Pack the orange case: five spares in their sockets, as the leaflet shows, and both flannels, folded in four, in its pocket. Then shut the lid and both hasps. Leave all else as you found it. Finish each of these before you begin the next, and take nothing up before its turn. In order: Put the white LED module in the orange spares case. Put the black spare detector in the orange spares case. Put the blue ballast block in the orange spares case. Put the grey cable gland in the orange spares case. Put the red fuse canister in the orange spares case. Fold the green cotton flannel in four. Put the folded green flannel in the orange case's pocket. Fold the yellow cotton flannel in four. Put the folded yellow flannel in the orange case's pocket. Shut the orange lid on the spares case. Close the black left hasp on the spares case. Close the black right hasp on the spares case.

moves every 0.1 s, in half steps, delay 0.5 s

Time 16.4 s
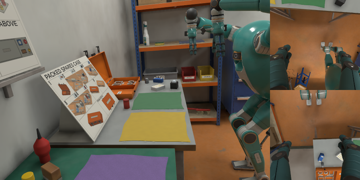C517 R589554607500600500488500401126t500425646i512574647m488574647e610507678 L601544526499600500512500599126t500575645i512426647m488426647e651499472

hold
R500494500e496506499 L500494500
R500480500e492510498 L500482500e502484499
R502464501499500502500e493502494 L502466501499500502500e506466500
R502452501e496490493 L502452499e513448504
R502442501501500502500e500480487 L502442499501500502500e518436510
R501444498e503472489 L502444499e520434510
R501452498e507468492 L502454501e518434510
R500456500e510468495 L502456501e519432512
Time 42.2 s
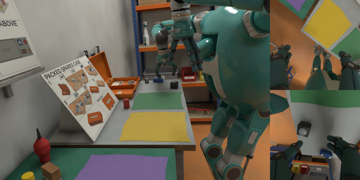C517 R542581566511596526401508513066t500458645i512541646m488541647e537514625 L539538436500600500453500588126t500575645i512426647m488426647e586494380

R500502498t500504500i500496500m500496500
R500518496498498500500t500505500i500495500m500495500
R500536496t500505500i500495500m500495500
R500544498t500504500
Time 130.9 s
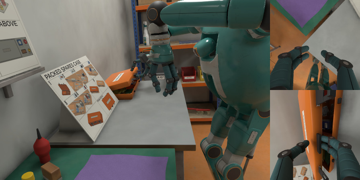C517 R493575575419557511557582492031t500476646i512523647m488523646e554520639 L518553417500600500443500582032t500525645i512476647m488476647e583502381

R500514500
R500510500500500502500
R500508500
R500508500m500498500
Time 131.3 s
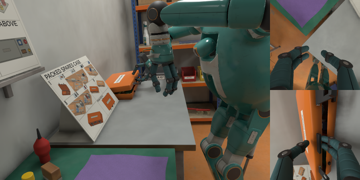C517 R494581575415552511552585493031t500476646i512523647m488524647e554526638 L518553417500600500443500582032t500525645i512476647m488476647e583502381

R500508500
R500508500
R500508500500500502500i500498500
R500508500
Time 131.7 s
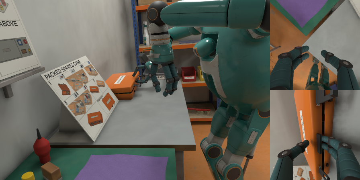C517 R495584575415551511551586493031t500476646i512524647m488524647e554528638 L518553417500600500443500582032t500525645i512476647m488476647e583502381

R500506500i500498499
R502504500i500500499m500500499
Ri500501500m500501500
hold
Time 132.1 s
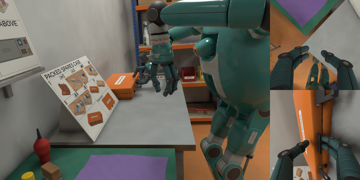C517 R495585575415551511550586493031t500476646i512524647m488523647e555529638 L518553417500600500443500582032t500525645i512476647m488476647e583502381

hold
R515500488500500496500t500492500i500509500m500509500
R528496477499500492500t500484500i500516500m500516500
R520478462499500488500
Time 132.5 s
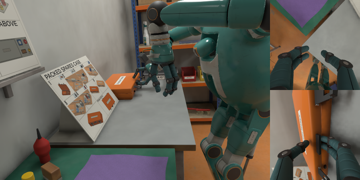C517 R495587575414550511549587493029t500476646i512522646m488522647e555530637 L518553417500600500443500582032t500525645i512476647m488476647e583502381

R503458449498500484500
R491450441498500480500
R487456439498500482500
R487470435499500488500e446502444
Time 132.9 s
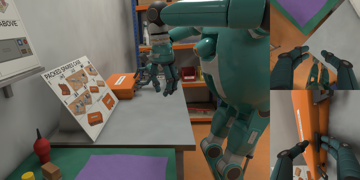C517 R497587573415552511551586493038t500472646i512527647m488527647e555531637 L518553417500600500443500582032t500525645i512476647m488476647e583502381

R487488435
R485502439
R486512449
R489526471
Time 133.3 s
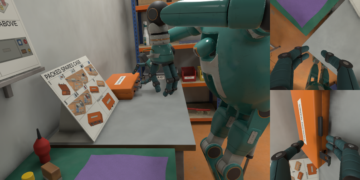C517 R498578562422562510561579492061t500460646i512538647m488538647e547530631 L518553417500600500443500582032t500525645i512476647m488476647e583502381

R491536491500500500500t500501500
R490538501499500492500
R484532504498500484500t500504500i500496500m500496500
R478526504496500478500t500505500i500495500m500495500
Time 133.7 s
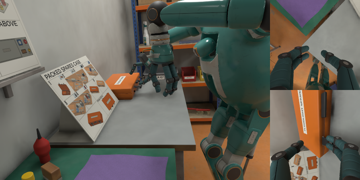C517 R495577549424565510564576492061t500460646i512538647m488538647e537533619 L518553417500600500443500582032t500525645i512476647m488476647e583502381

R478522504496500480500t500501500i500499500m500499500
R482514502499500492500t500508498i500494499m500494499
R490510501500500504500t500517496i500487498m500487498
R494506501501498510500t500513498i500490499m500490499
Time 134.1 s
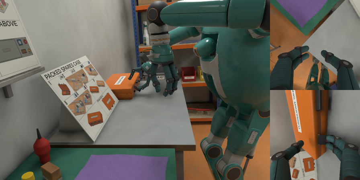C517 R492584547427567510567574491061t500461646i512538647m488538647e536537615 L518553417500600500443500582032t500525645i512476647m488476647e583502381

R498508500501498510500t500497501i500502501m500502501
R496508500501500508500i500503501m500503501
Rt500496501i500504501m500503501
Rt500497501m500503501
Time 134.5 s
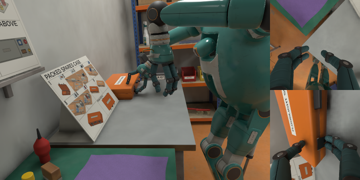C517 R488588547434574509574567490050t500466645i512533646m488534646e536536616 L518553417500600500443500582032t500525645i512476647m488476647e583502381

hold
Rm500501500
hold
R498500502500500498500t500495500i500506500m500505499
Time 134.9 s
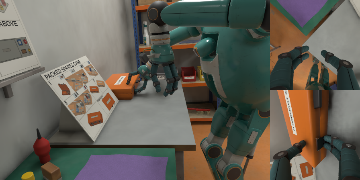C517 R488589547429570509569571491049t500466645i512532646m488532647e536538616 L519553417500600500443500582032t500525645i512476647m488476647e583502381

R503492510499500490500t500493500i500508500m500507500
R510482521498500484500i500506500m500506500
R519474548499500492500t500498500i500502500m500502500
R523474578503500506500t500501500i500499500m500499500
R527474598501500512500
R527472604501500512500
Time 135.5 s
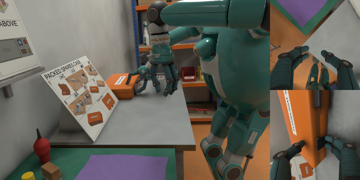C517 R488589547429570509570571491055t500463646i512535647m488535647e536538616 L519553417500600500443500582032t500525645i512476647m488476647e583502381

R528472608501500512500
R528472606501500510500
R525476600501500510500
R518484593501500508500
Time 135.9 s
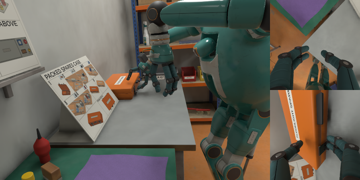C517 R492584557433573509573568491065t500458646i512540647m488540647e541531625 L518553417500600500443500582032t500525645i512476647m488476647e583502381

R513496583502500504500
R506504574
R499520550
R495534525
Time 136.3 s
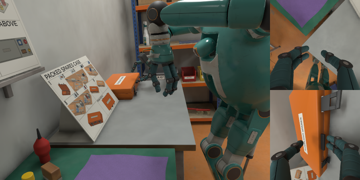C517 R497578580427567509567574491063t500459646i512540647m488539647e559515643 L518553417500600500443500582032t500525645i512476647m488476647e583502381

R491540507497500494500
R484538504498500486500
R478532504498500478500t500501500i500499500
R476526503498500478500t500504500i500496500m500496500
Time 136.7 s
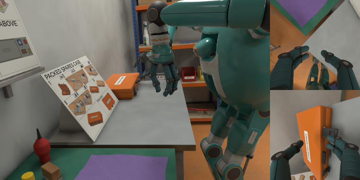C517 R500576598424564510564577492063t500459646i512540647m488539647e574499649 L518553417500600500443500582032t500525645i512476647m488476647e583502381

R482518502499500490500t500505500i500495500m500495500
R490512501500500502500t500505500i500499500m500495500
R494508501501500510500t500504499i500497500
R494506501501502512500t500506498i500495499m500496499
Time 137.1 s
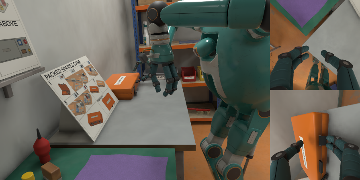C517 R499583602426567509566575492063t500459646i512539647m488539647e573502649 L518553417500600500443500582032t500525645i512476647m488476647e583502381

R494504501501502508500t500506499
R494502501500500504500m500496500
Rt500504500
hold
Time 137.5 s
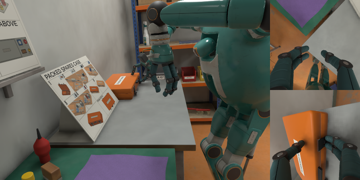C517 R495588602433574509573567491055t500463646i512536647m488535647e570504648 L518553417500600500443500582032t500525645i512476647m488476647e583502381

Rm500495500
hold
Rt500503500i500497500m500497500
R498492500500500496500t500501500i500499500m500499500
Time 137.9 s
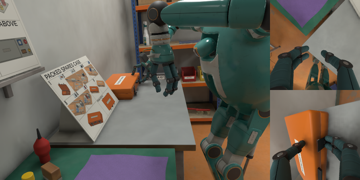C517 R495589602429570509570571491053t500465645i512535646m488535646e570506649 L519553417500600500443500582032t500525645i512476647m488476647e583502381

R504480500499500490500t500499500i500501500m500501500
R512468497498500486500t500497500i500503500m500502500
R521458492498500482500t500494500i500505500m500505500
R525446489498500482500t500492500i500507500m500507500
R529436487498498480500t500493500i500506500
R531434489498498480500
R527440489498500482500
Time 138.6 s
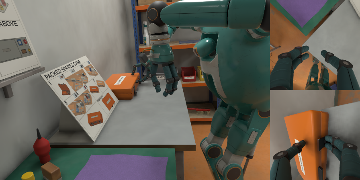C517 R495587602432573509572568491053t500465646i512535646m488535646e571504649 L518553417500600500443500582032t500525645i512476647m488476647e583502381

R517464492499500488500
R506488497
hold
hold
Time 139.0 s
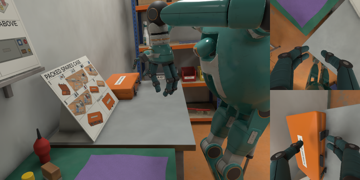C517 R501576600443581508581558490066t500458646i512541646m488541646e574493648 L518553417500600500443500582032t500525645i512476647m488476647e583502381

hold
hold
hold
hold
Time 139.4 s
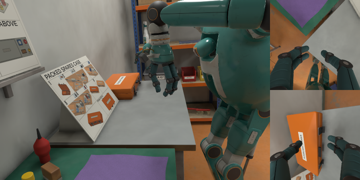C517 R505568598450586507586551490069t500456646i512542646m488542646e577488648 L518553417500600500443500582032t500525645i512476647m488476647e583502381

hold
hold
hold
hold
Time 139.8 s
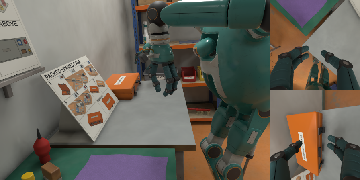C517 R505568598450586507586551490069t500456646i512542646m488542646e577488648 L518553417500600500443500582032t500525645i512476647m488476647e583502381

hold
hold
hold
hold
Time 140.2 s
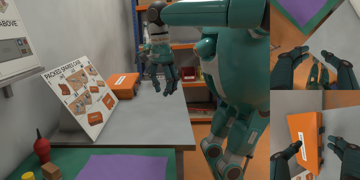C517 R505568598450586507586551490069t500456646i512542646m488542646e577488648 L518553417500600500443500582032t500525645i512476647m488476647e583502381

done
